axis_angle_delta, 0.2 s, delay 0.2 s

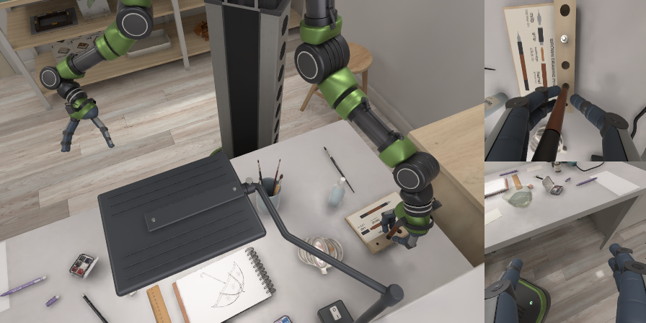R 380 -369 94, 66 35 -67, 45 -89 -3, 126, tips 0 -75 146, 12 74 147, -12 74 147. L 320 594 71, -9 -9 -99, 72 69 -12, 14, tips 0 16 145, 12 -15 147, -12 -15 146. Base. Camera 829 384 922, -55 -25 -80, -38 93 -3

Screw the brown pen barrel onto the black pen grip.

right position: 0.0 0.0 0.0
left position: 0.1 0.0 -0.1; rotation: 0.06 -0.05 1.00 4.9; gripper: 0.5; thumb: 0.0 -0.6 0.0; index: 0.0 0.0 0.0; middle: 0.0 0.6 0.0
base: 0.0 0.0 0.0
